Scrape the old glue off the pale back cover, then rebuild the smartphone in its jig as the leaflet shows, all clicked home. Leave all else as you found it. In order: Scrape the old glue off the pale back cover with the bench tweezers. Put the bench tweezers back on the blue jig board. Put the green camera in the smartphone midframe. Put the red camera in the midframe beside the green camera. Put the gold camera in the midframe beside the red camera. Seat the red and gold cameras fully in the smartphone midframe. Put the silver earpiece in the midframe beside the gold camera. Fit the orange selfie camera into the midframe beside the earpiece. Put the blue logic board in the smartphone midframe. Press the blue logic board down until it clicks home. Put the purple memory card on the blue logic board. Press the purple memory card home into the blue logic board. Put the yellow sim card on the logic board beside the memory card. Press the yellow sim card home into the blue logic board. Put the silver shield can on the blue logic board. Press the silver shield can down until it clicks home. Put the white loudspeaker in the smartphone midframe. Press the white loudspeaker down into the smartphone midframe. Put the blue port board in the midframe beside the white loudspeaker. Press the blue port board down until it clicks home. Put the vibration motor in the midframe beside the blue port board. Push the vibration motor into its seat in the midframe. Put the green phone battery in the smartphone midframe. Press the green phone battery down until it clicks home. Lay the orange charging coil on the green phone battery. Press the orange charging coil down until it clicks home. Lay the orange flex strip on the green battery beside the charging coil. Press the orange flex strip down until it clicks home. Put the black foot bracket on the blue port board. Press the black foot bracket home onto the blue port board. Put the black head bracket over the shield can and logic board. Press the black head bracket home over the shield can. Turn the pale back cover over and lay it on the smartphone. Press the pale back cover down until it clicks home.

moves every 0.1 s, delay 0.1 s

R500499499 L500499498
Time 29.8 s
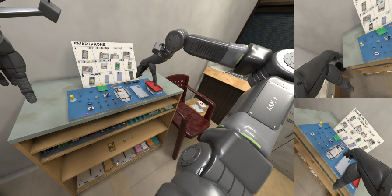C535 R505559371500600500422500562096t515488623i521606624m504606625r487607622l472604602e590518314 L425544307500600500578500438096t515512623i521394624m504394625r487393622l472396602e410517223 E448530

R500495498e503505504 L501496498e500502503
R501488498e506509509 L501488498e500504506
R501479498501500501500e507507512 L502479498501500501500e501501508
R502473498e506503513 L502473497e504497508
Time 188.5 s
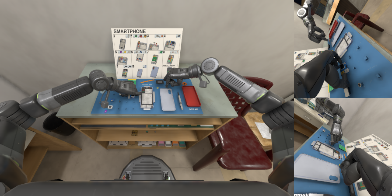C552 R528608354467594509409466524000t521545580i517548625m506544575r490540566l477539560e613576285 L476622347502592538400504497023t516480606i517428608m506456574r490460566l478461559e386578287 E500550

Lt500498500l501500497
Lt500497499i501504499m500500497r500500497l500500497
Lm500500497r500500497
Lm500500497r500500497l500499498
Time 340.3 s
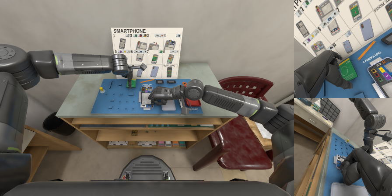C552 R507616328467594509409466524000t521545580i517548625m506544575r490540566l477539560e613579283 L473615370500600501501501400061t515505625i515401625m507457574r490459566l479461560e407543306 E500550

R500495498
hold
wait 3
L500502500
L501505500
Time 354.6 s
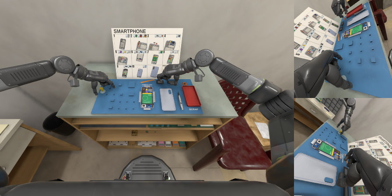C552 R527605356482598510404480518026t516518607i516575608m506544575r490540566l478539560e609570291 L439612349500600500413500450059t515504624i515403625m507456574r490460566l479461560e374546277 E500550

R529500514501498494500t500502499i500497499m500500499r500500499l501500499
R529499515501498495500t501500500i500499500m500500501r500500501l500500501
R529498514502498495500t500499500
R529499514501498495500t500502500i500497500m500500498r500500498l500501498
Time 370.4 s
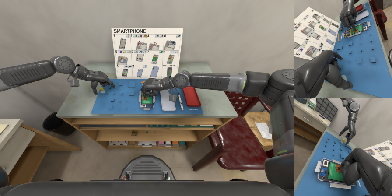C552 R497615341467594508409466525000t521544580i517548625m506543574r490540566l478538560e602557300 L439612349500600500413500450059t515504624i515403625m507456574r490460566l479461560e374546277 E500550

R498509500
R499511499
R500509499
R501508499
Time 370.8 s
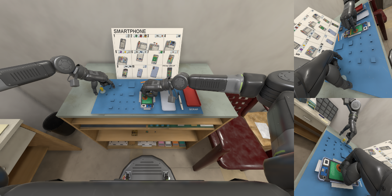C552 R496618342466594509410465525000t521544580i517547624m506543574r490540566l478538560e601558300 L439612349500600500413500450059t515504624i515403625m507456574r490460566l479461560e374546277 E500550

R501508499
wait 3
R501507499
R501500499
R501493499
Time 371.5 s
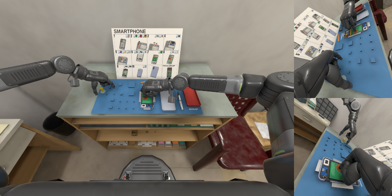C552 R496618342466594510410465524000t521544580i517547624m506543574r490540566l478538560e601559301 L439612349500600500413500450059t515504624i515403625m507456574r490460566l479461560e374546277 E500550

R500492500i500501500
R500493499
hold
R501498498i500500501
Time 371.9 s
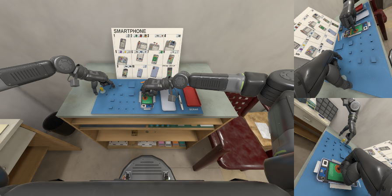C552 R496616342467594509409466525000t521544580i517548624m506543574r490540566l478538560e601558300 L439612349500600500413500450059t515504624i515403625m507456574r490460566l479461560e374546276 E500550

hold
R501493500i500499500 L503496500500498500500t500494500i500507500
R501482500 L507490502500495500500t500491498i500513491
R508476502 L513488505500490501500t500488492i500514489
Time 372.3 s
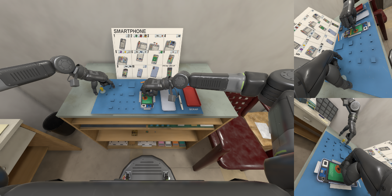C552 R496615342467594509409466525000t521544580i517548625m506543574r490540566l478538560e601557300 L439611349500600500414500449058t515503624i515404625m507456574r490460566l479461560e374545277 E500550

R522479506 L518492508500486501500t500488485i501512484
R537487512 L521497509500483500500t501489484i501510489
R547494517e523514480 L522499509501482500500t501490489i501510494
R551498519e521513480 L522499509501482500500t501488495i501510498e515485515
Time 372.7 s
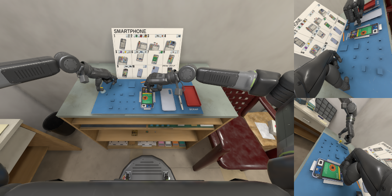C552 R504608345467594509409466525000t521544580i517548625m506543574r490540566l478538560e607557296 L445609352500600500424500435032t516487611i516423609m507456574r490460566l479461560e377542280 E500550

R552500519e518511481 L522499509500482500500t501490498i501511500
R546500516e514509484 L521498510500482500500t501489499i501510500
R535502512e509507489 L521498510501482500500t501493500i501505500
R522503507e504505495 L521499509501481500500i501503500
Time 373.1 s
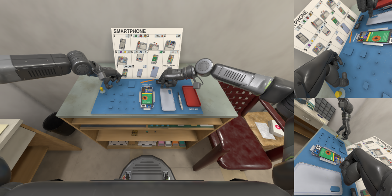C552 R523608352467594509409465525000t521544580i517548625m506543574r490540566l478538560e614561288 L453609356500600500442500419013t517474606i517435608m507456574r490460566l479461560e383536287 E500550

L521499509501481499500t500497500
L521499509500481499500t499504499i500504499m500500499r500500499l500500499
L520499510500482499500t500502500i500501500m499500500r500501500l500501500
R500499499 L520498510501482500500t501500500
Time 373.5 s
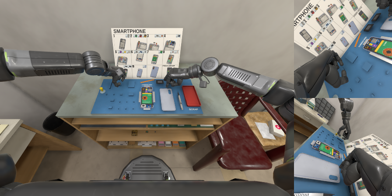C552 R528608354467594509409466525000t521544580i517548625m506543574r490540566l478538560e615562287 L461609360500600501464501407007t517470606i518439608m507456574r490460566l479461560e391534294 E500550

R500499499 L521499509501482500500t501497499i500501499r500500499l500500499
L521499509501481500500t500499500i499499500m500500501r500499500l500499500
L521499509500482500500t500499500i499500500e532497518
L520499509500482500500t500498500i500502500m500500499r500500499l500500499
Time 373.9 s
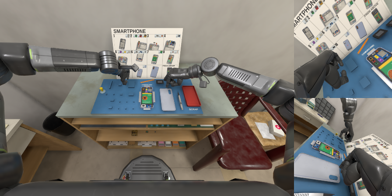C552 R528608354467594509409466525000t521544580i517548625m506543574r490540566l478538560e615562287 L470608364500600501488501401006t518470606i518440607m506456574r490460565l479461559e401535301 E500550

L520499509501482500500t500499500i500501500m501500500r500500501l500501500
L520499509501482500500t500497499i500502499m500500499r500500499l500500499
L520499510500482500500t500499500i500498500m500500501r500500501l500500501
L520500510500482500500
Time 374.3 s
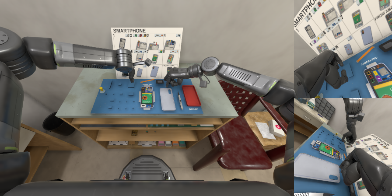C552 R528608354467594509409466525000t521544580i517548625m506543574r490540566l478538560e615562287 L478608368500600502513502401005t518468606i518440607m507457574r490460566l478461559e414534307 E500550

L519503508501482500500t500500501
L514509505501486500500
L507515503e520509506
L501520501
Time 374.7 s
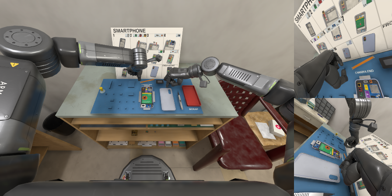C552 R528608354467594509409466525000t521544580i517548625m506543574r490540566l478538560e615562286 L485610371499600502536502407004t518467606i518438607m506457574r490460566l478461560e427537312 E500550

L499521500
L499517499
hold
L500501499500500500500
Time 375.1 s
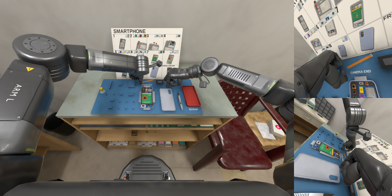C552 R528609354467594509409466525000t521544580i517548625m506543574r490540566l478538560e615562287 L486618372499600502537502407004t518467607i518438607m506457574r490460566l478461560e430541313 E500550

hold
hold
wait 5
R498499499 L497499499
R497499499
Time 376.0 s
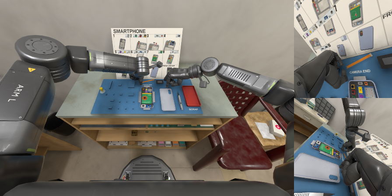C552 R528609354467594509409466525000t521544580i517548625m506543574r490540566l478538560e615562287 L486619372499600502537502407004t518467607i518438607m506457574r490460566l478461560e430542313 E500550

hold
hold
hold
L502503503
L503507506
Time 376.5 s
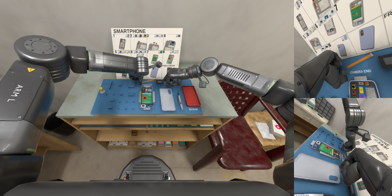C552 R528609354467594509409466525000t521544580i517548625m506543574r490540566l478538560e615562287 L485619372499600502537502407004t518467607i518438607m506457574r490460566l478461560e429542313 E500550

L503510505
L501508502
L500505499
R499498499
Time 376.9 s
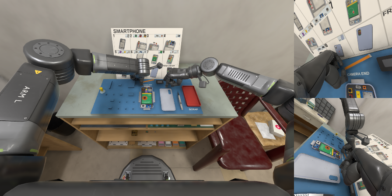C552 R528609354467594509409466525000t521544580i517548625m506543574r490540566l478538560e615562287 L487622374499600502537502407004t518467607i518438607m506457574r490460566l478461560e432545314 E500550

hold
Lt500497500i500502500
Lt500495500i500504501
hold
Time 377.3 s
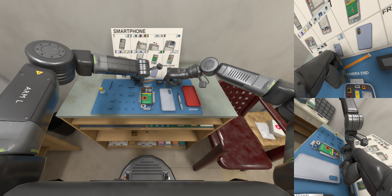C552 R528608354467594509409466525000t521544580i517548625m506543574r490540566l478538560e615562287 L487623374499600502537502407004t518467607i518439607m506457574r490460566l478461560e432545314 E500550

Li501505500
Lt500503499i500501499
Lt500501498i500503497m500500499r500500499l501500499
Lt500499498i500503498m500500497r500500497l501500497
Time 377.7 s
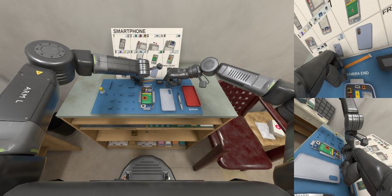C552 R528608354467594509409466525000t521544580i517548625m506543574r490540566l478538560e615562287 L487623374499600502537502407000t518464607i519442609m506457574r490460566l478461560e432545314 E500550

Li500503499
Lm500500497r500500497
L499499499m500500497r500500497l500500498
Lt500497499i500503499m500500497l500500498
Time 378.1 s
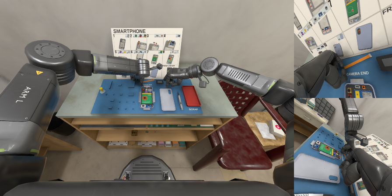C552 R528608354467594509409466525000t521544580i517548625m506543574r490540566l478538560e615562287 L487623374499600502537502407001t518465606i518443608m506457571r490460563l479461557e432545314 E500550

Lm500500497r500499498l500499498
R499498499 Lm500500497r500499498
R499497499
R499496499
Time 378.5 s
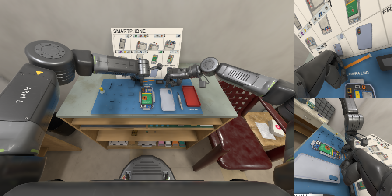C552 R528608354467594509409466525000t521544580i517548625m506543574r490540566l478538560e615562287 L487623374499600502537502407000t518465606i518443608m506456568r490459560l479460555e432545314 E500550

Li501504498r499499499l500499499
hold
hold
hold
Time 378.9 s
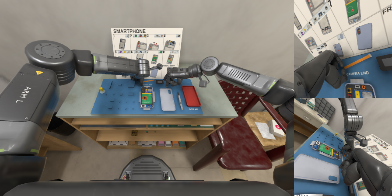C552 R528608354467594509409466525000t521544580i517548625m506543574r490540566l478538560e615562287 L487623374499600502537502407000t518465606i519443608m506456566r490458559l478459554e432545314 E500550

Rt500500508i499509502
Rt498491529i497527504
Rt496467543i497546502
Rt495449535i499548499
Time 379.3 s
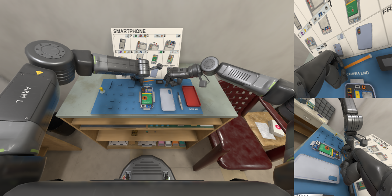C552 R528608354467594509409466525000t521544590i516554626m506543574r490540566l478538560e615562287 L487623374499600502537502407000t518465606i519443608m506456566r490458559l478459554e432545314 E500550

Rt496454516i500537495l501501500
Rt498471501
Rt499488498
hold
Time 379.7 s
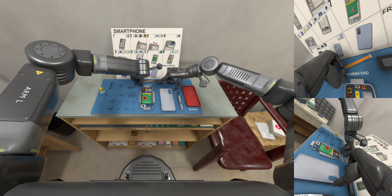C552 R528608354467594509409466525066t515493624i515603624m506543574r490540566l478539560e615562287 L487623374499600502537502407000t518465606i519443608m506456566r490458559l478459554e432545314 E500550

hold
R507493499 L499487499
R516489499 L500477498500502500500e496487498
R532489499 L502476495500510500500e490482496
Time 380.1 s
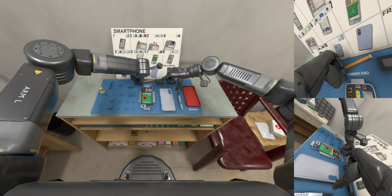C552 R530607354467594509409466525072t515488623i515606624m506543574r490540566l479539560e615562286 L487620374499600502537502407000t518465606i519443608m506456566r490458559l478459554e432545313 E500550

R541495498 L504486491500519500500
R540501499 L505494489500526500500
R527503499500499500500 L507497488500529499500
R513502500 L507499488500530499500
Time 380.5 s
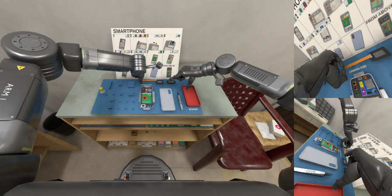C552 R544605354467594509409465525072t515488623i515606624m506543574r490540566l479539560e620562280 L489615371499600502511502401000t518465606i519443608m506456566r490458559l478459554e426539312 E500550

L507499488500530499500e483497495
L507499488500530500500
R499499498 L507498487500530500500
L508499487500530500500
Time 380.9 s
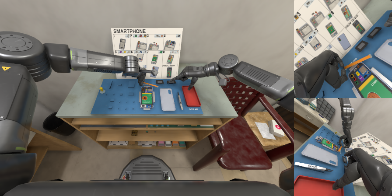C552 R547606354467594509409465524072t515488623i515606624m506543574r490540566l479539560e621563279 L492615367500600502470502405000t518465606i519443608m506456566r490458559l478459554e418538310 E500550

L507499487500530500500
L507499488500530499500
L507499488500531499500
L508499488500531499500
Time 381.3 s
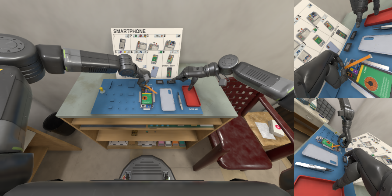C552 R547606354467594509409465524072t515488623i515606624m506543574r490540566l479539560e621563279 L495615362501600501434502425000t518465606i519443608m506456566r490458559l478459554e414539309 E500550

L508499487500531500500
L507499487500530500500
L507499487500530500500e500524502
L507500488500530500500e504524503
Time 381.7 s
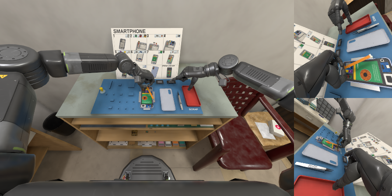C552 R547606354467594509409465524072t515488623i515606624m506543574r490540566l479539560e621563279 L499615357502600501409502458000t518465606i519443608m506456566r490458559l478459554e412545309 E500550

L506501489500528500500e508522504
L504504491500521500500e507518503
L503506494500512499500e506512502
L501510496500505500500
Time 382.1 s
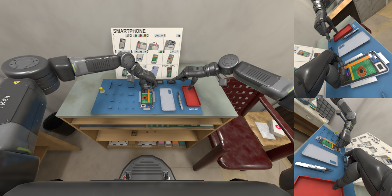C552 R547606354467594509409465524072t515488623i515606624m506543574r490540566l479539560e621562279 L501616354502600500401502489000t518465606i519443608m506456566r490458559l478459554e414553310 E500550

L499511498500502500500
L499507499
L499502500
hold
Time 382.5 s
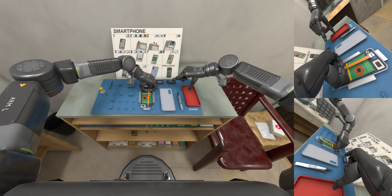C552 R547606354467594509409465524072t515488623i515606624m506543574r490540566l479539560e621563279 L502620353502600500400502492000t518465606i519443608m506456566r490458559l478459554e415556310 E500550

hold
hold
L498500500501496500500
L497501501500493500500
L497502500500494500500
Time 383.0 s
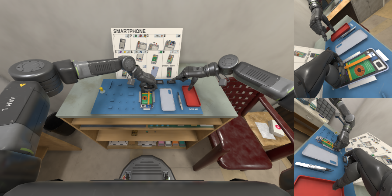C552 R547606354467594509409465524072t515488623i515606624m506543574r490540566l479539560e621563279 L501621354502600500401502489000t518465606i519443608m506456566r490458559l478459554e415556310 E500550

L498502500t501498499i501503498
L499502499t500499500i500501500
Lt500501500i500499500
Lt500502500i500498500
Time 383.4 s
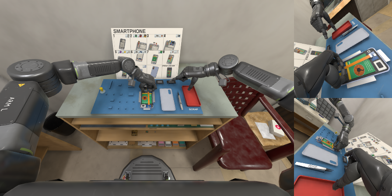C552 R547606354467594509409465524072t515488623i515606624m506543574r490540566l479539560e621563279 L501622354502600500401502486001t518465606i519443608m506456566r490458559l478459554e414556310 E500550

Lt500503500i500497500
Lt500503500i499495500m500500503r500500502l500500502
Lt500501500m500500505r500500503l501502503
Lm500500506r500500504l500501503
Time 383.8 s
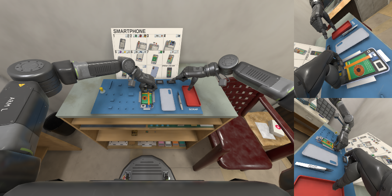C552 R547606354467594509409465524072t515488623i515606624m506543574r490540566l479539560e621563279 L501622354502600500401502486005t518468606i518439608m506457568r490458560l478459554e414556310 E500550

R498499499500501500500t500507501i500497501 L499497499m500500505
R492499497498507499500t500512502i500492502 L499486499m500500502r500500502l500500502
R485499495497513498500t500515500i500489501e503488498 L498474499500499500500m500500502r500500502
R480498493497516497500t500512496i500488501 L488470498500495500500
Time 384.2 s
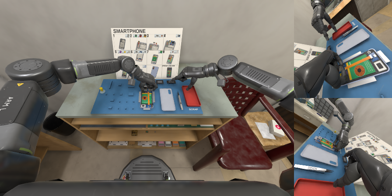C552 R545606353468594509411467530061t515496625i515600625m506543574r490540566l479539560e621562278 L501619354502600500401502486006t518468606i518437608m506457573r490459563l478460557e414555309 E500550

R478497493497517497500t500510491i500489494 L475474497500491500500l501500501
R477498492496518497500t501511484i500488488 L457485497500484500500r500501501e464479482
R477498493496518497500t501509486i501488483 L446493496500480500500e458480476
R478498493497517497500t501511490i501490487 L439499495500477501500r500501501l500501501e457483472
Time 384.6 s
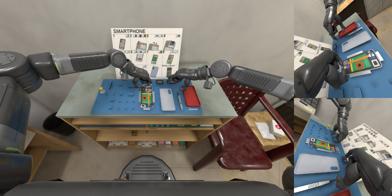C552 R537606351474596511419472552036t516512613i515583617m506543574r490540566l479539560e622555279 L490611353501600501404501471006t518468606i518437608m506457574r490459565l479460559e405548306 E500550

R479499493497517497500t501511496i502490494 L439500495500477501500e457487468
R479498493496518498500t500502500i500501500 L440499495500477501500e462488467
R479499493496518498500t500503499i500497499m500500498r500500498l500500498 L441499496499477500500e465491467
R479498494497518498500t500501500i500496500m501500500r501500500l501500500 L452500496499481500500e473497473
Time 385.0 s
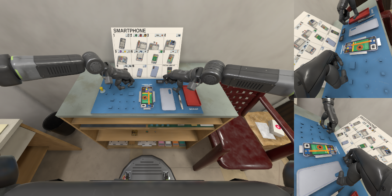C552 R529606349480597511432478570024t517521607i516575609m506543574r490540566l479539560e619547283 L466610351500600501418501442006t518468606i518437608m506457574r490460566l478461560e388541293 E500550

R480499494496518497500m500500501r500500501 L464503497500486501500e480501479
R480498494496518497500t500502500r500500501l500500501 L481502498500493501500e490501489
R480498495497518498500t500500499i500499499
R480499494497518498500t500503499i500497498m500500498r500500498l500500498
